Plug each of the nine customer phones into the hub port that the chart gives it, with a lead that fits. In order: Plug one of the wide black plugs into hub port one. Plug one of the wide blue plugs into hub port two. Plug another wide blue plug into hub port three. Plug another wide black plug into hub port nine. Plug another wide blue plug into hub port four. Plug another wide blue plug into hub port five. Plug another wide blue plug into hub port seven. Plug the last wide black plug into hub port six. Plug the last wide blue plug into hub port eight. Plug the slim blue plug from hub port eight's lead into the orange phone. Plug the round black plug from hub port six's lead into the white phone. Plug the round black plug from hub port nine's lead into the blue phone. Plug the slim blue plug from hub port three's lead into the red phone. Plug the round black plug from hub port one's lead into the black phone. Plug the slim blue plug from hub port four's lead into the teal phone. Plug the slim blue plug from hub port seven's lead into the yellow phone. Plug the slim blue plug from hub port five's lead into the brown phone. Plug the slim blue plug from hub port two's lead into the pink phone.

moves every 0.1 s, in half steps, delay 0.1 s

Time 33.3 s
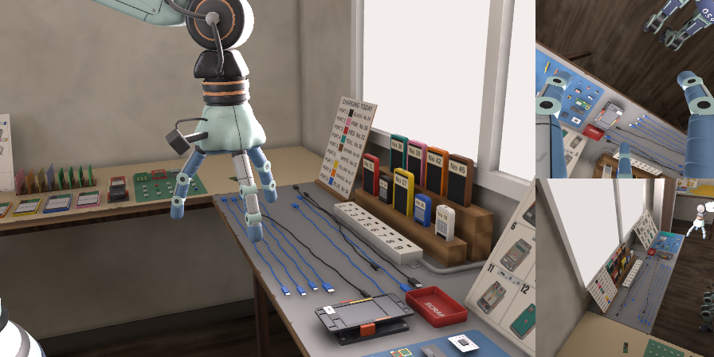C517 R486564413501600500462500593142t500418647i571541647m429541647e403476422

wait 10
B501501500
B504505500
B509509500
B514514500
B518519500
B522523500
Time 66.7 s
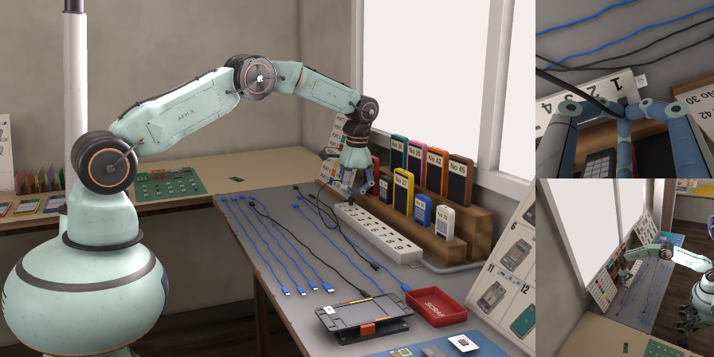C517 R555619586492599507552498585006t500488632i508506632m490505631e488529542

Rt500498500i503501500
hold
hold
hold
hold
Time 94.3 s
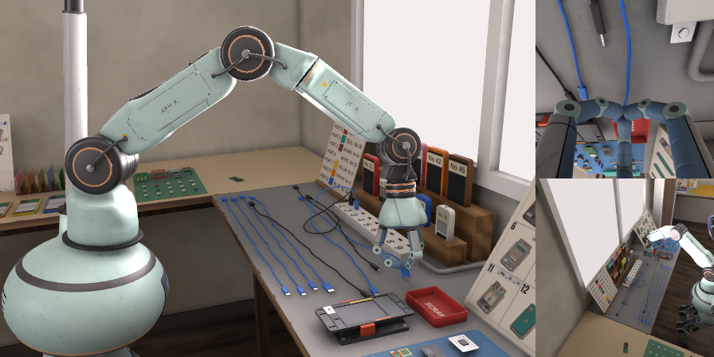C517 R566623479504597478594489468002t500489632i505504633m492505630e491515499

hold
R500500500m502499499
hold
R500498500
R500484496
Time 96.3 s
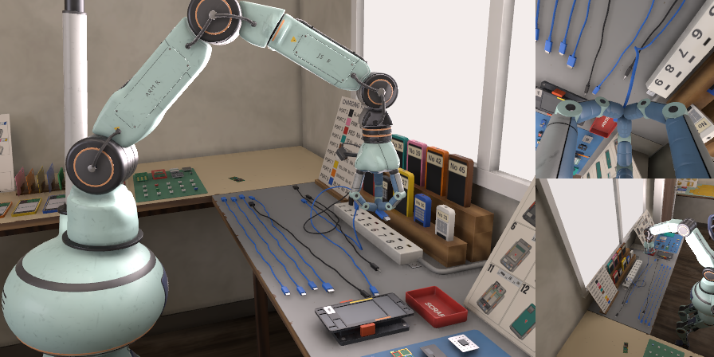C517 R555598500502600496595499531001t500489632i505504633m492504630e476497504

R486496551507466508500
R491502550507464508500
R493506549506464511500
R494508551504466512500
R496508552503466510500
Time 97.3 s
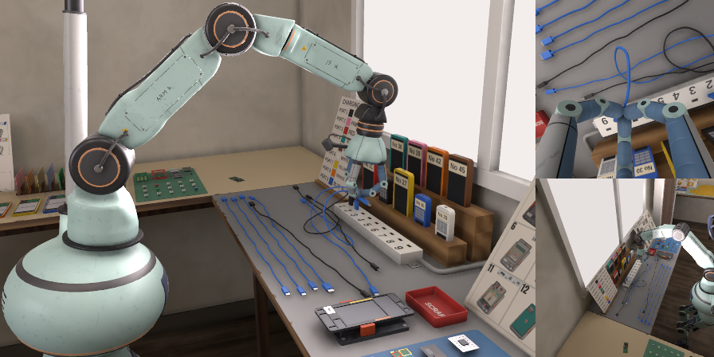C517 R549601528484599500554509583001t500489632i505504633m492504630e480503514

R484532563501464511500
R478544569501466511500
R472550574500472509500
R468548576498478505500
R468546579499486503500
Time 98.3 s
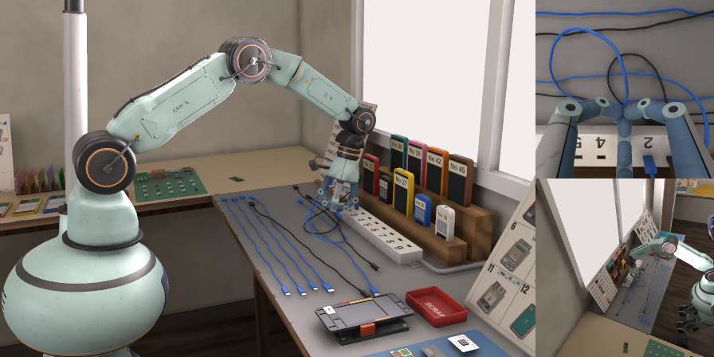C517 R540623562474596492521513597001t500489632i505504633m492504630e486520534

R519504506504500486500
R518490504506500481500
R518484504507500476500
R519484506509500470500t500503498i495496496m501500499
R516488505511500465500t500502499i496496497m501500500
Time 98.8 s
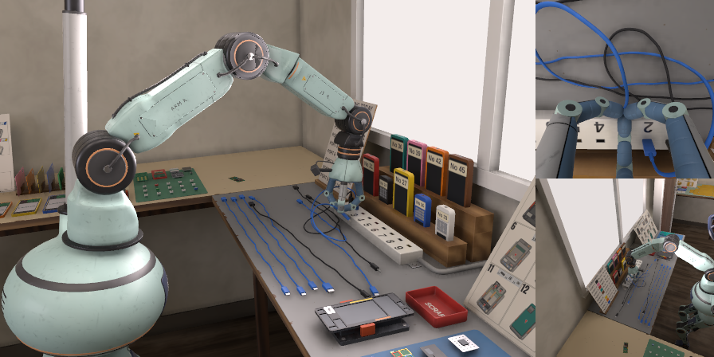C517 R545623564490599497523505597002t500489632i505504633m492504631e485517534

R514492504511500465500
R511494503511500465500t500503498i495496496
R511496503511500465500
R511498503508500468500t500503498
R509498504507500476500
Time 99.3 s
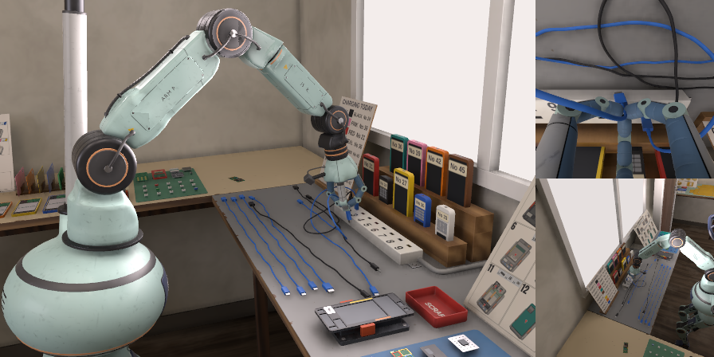C517 R550621565523597507522488597002t500489632i505505634m492505631e476505531

R504498503503500489500
R499496498497500504500
R496488497494500519500
R496480497493500529500
R505472502494500531500
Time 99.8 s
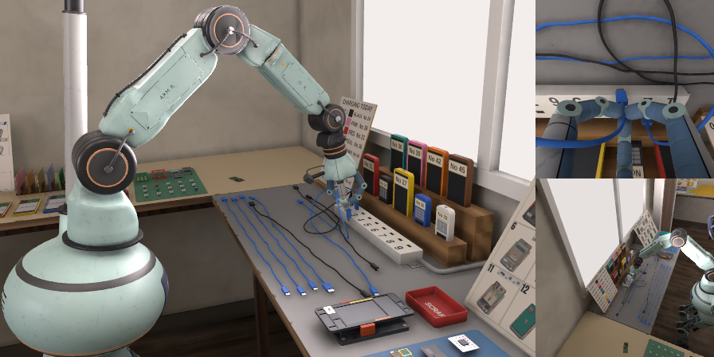C517 R550619565521597506522489597002t500489632i505505634m491505631e475503531

R517470507496500530500t500504498i494495495m503499498
R534480513499500528500m504498498
R544492515503498523500t500505497i493494494m504498497
R539500513503498519500i492494493m505498496
R525502509504500512500t500505497m506498496
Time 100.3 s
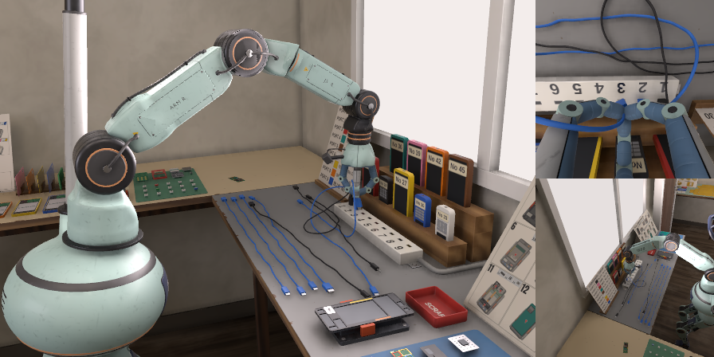C517 R557614568496600505523496597000t500491632i504504633m491504631e484515532

R512500505i493495494m505499497
Rt500502499i495496496m502500499
R500500500500500500500i496496497
hold
hold
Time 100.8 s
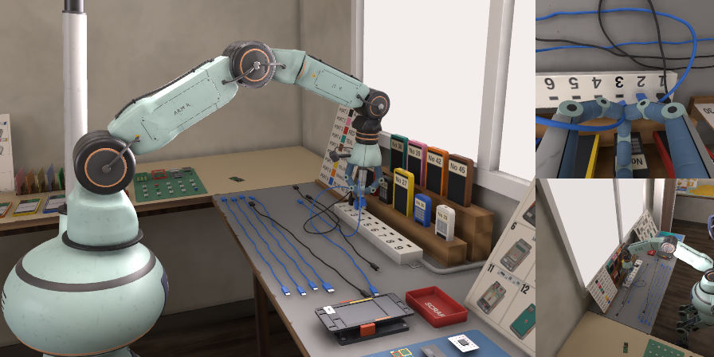C517 R559614569492600506523496597001t500491632i504504633m491504631e488522533

R500500500500510500500
R498500501500520500500
R499502503500526500500
R499502503500530500500
R499502503500532500500
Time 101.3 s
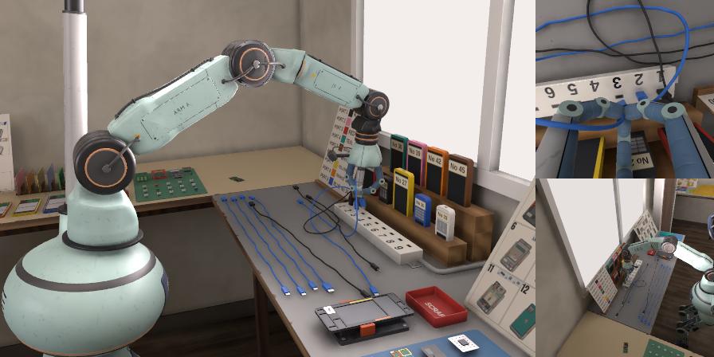C517 R559614569493600507538496592001t500491632i504504633m491504631e488521533

R497502504500530500500
R496502502500530500500
R498500501499532498500
R499500503499528498500
R499500503500522500500
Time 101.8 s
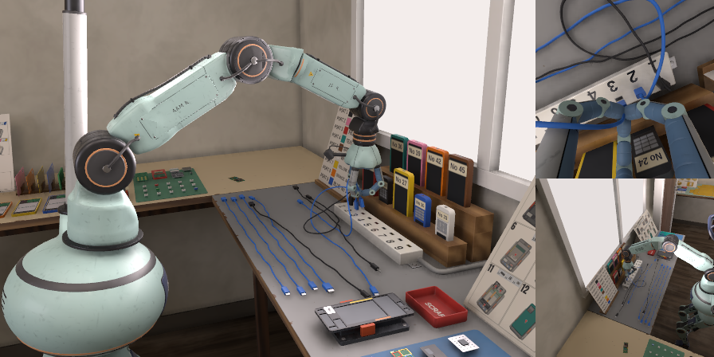C517 R558614570496600509564496577001t500491632i504504633m491504631e487519532

R499500503500512500500
R500500500
hold
hold
R499504498500492500500
R501506497500484500500
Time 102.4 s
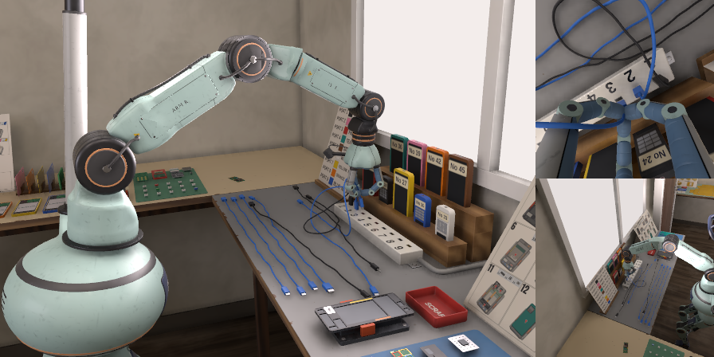C517 R558614570497600509569496572001t500491632i504504633m491504631e486519532

R500506496500482500500
R500506496500482500500
R501506497
R502506499
R500506500
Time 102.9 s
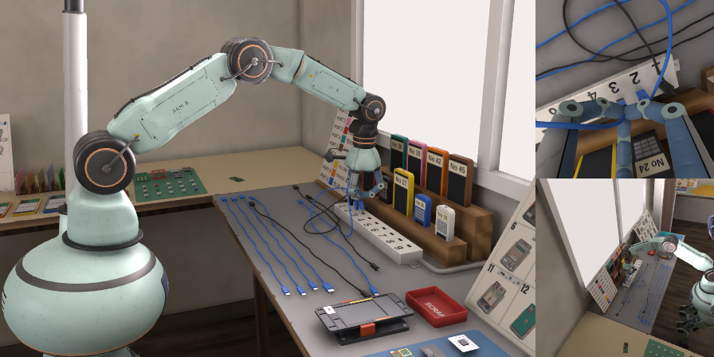C517 R558616569496600508558496581001t500491632i504504633m491504631e487520532

R500508500
R500508500
R500506500
R504506498i495496496
R506504499t500503498i494495495m503499498
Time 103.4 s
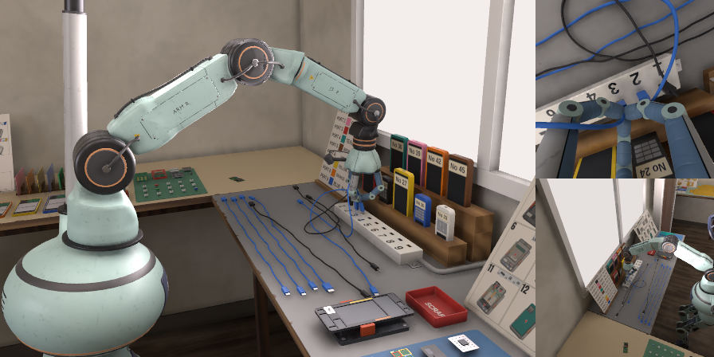C517 R558617569496600509558495581001t500491632i504504633m491504631e488520532

R508504498t500504498m504499498
R508506498i493494494m505498497
R507506496i492494494m506498497
R507508496t500505497i492494493m506498496
R505512497
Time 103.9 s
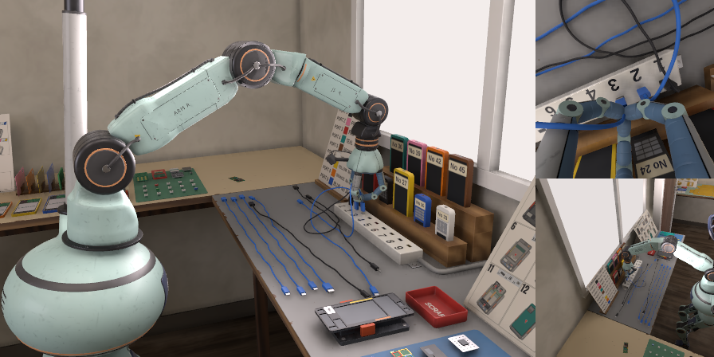C517 R560617569496600509558495581000t500491632i504504633m492504631e488522532

R504516498
hold
hold
hold
R496510497
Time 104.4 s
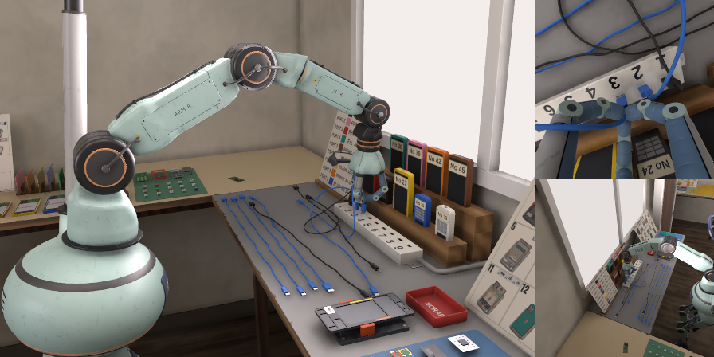C517 R561618569496600509558495581000t500491631i504505632m492504631e489523532

R495510498
R495514498
R497518499
R500522500
R500526500
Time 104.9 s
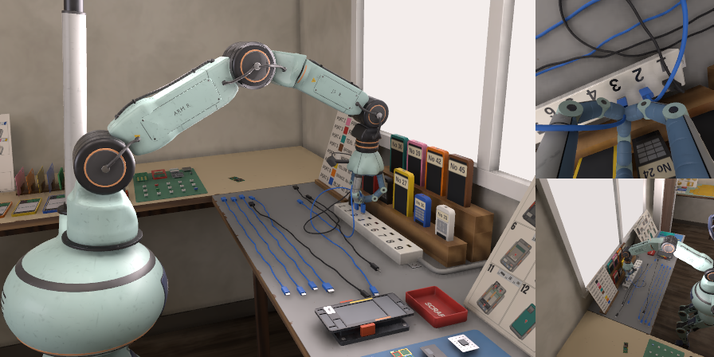C517 R560619568496600509558495581000t500491631i504505632m492504631e489522532

hold
hold
R501508502
R504500503i492493495
R504498503t500502499i497496497m503500498
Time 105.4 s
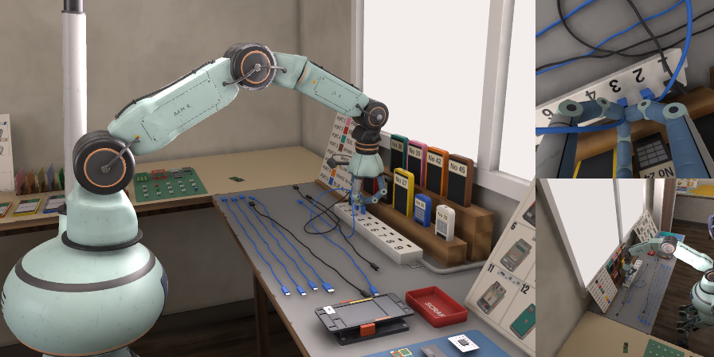C517 R560620568496600509558495581000t500491631i504505632m492504631e489523532

Rt500497500i504500499m498502500
Rt500493501i510504500m494505501
Ri510504501
Rt500495501i510504501
Rt500498500m498501501
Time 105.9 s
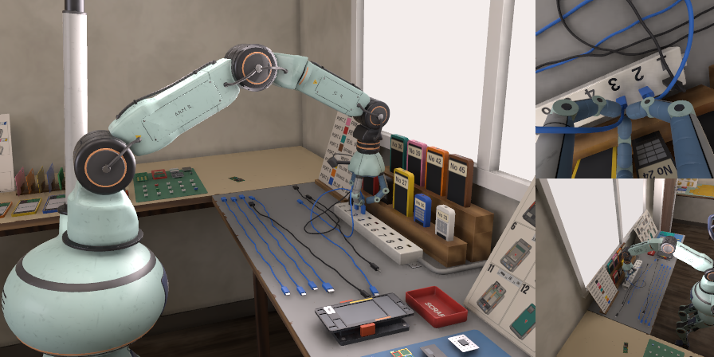C517 R561620569496600508559496581012t500485632i510507632m487507632e489523532

Ri506502501
hold
hold
hold
R498484501500498500500t500504500i499499501m503498500
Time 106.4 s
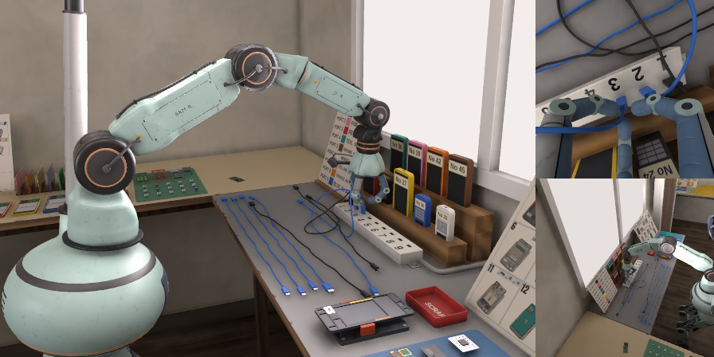C517 R561620569496600508559496581018t500483632i515509632m486508632e489523532

R497466499i497498501
R495440498500496500500i496498500
R492422498500492500500i498499499m502499499
R481422494499484498500t500503498i496498497m505498497
R468432492498478496500t500501499i498499499m502499499
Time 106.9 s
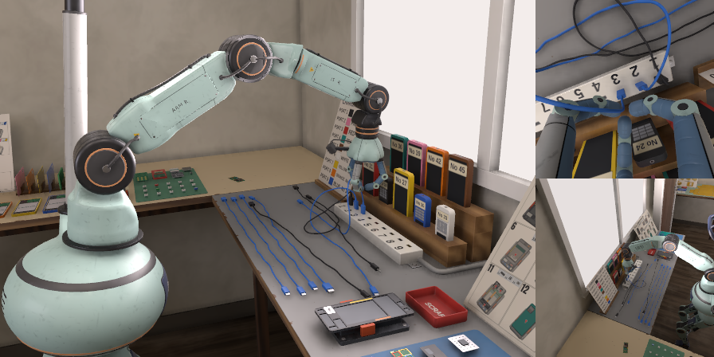C517 R560607568496600508556495583011t500487633i513507632m489506632e486517531

R454452486500474496500t500500501i499500501m499501501
R441472484500468496500
R437486489500464496500t500499501
R437492497499464494500
R439498513500464496500
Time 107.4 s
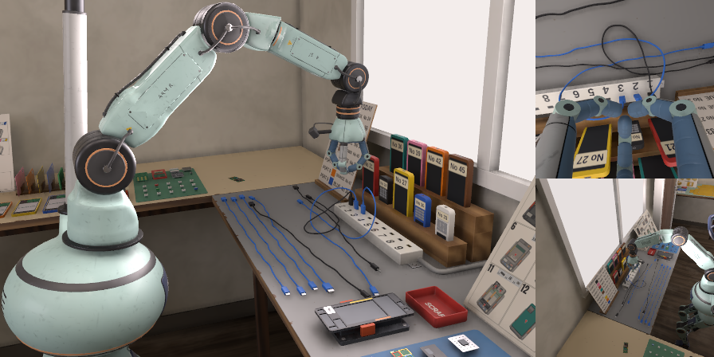C517 R547596565499600508531493595009t500487633i511507632m489506632e474501528

R442502527503464496500
R446504538503464496500
R446504543503466496500
R445506546504466495500
R448506546504464495500
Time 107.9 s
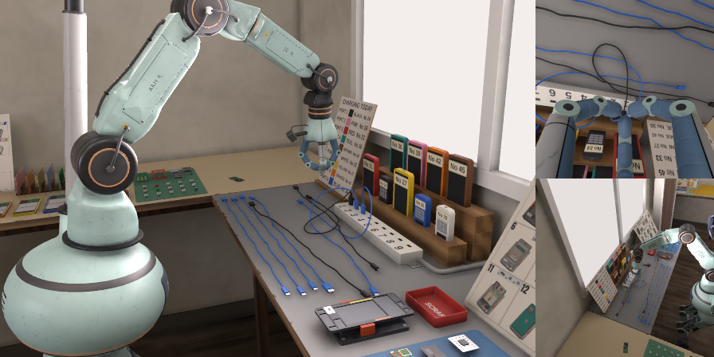C517 R531596573501600509497491600010t500487633i511507633m489507632e463493528

R448506546504464495500
R446504547504464495500
R447504545504464495500
R447506545504464495500
R447506545504464495500
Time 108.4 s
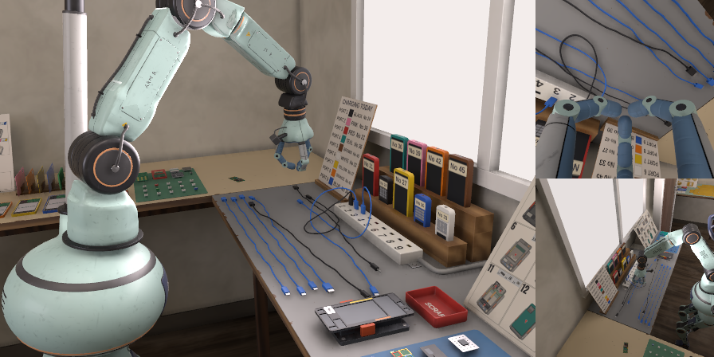C517 R516598585503599513463489592010t500487633i511507633m489507632e456489531

R447506545504464495500
R447506545504464495500
R449508544504466495500
R452518542506464494500
R456530537507464496500
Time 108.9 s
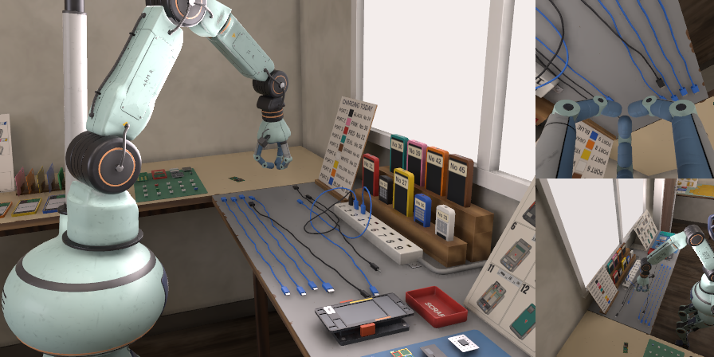C517 R501600598503598518433489574010t500487633i511507633m489507632e451488534

R461540533506466499500
R462548532506464499500
R464552531506464499500
R466554530507466501500
R470556525507470501500
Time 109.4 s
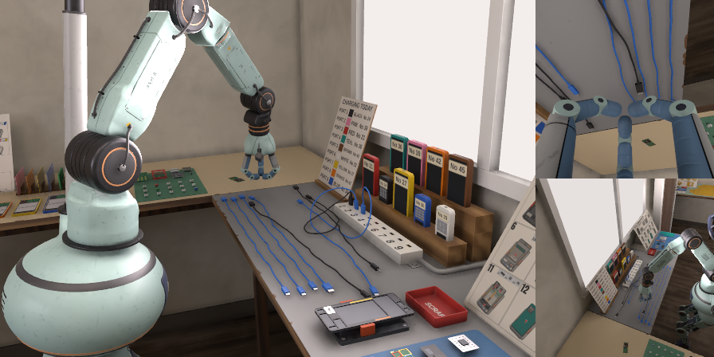C517 R490611607498597523412487546010t500487633i511507633m489507632e452491541

R476554520506476499500
R484544513504484500500
R492532507502492499500
R498516501
hold
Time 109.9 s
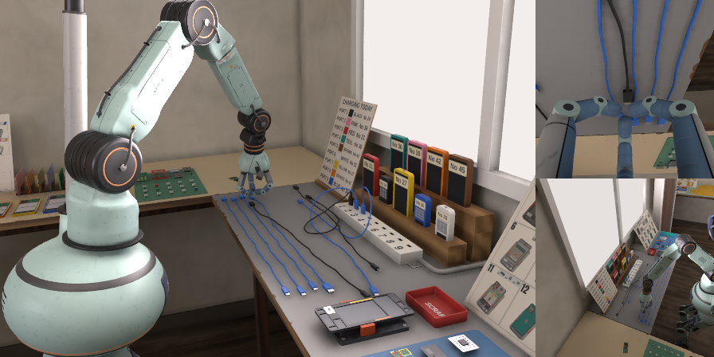C517 R484624612494596526405486528010t500487633i511507633m489507632e456498548

R500500500
hold
R500504500
R499518503500498500500
R499532507501496502500
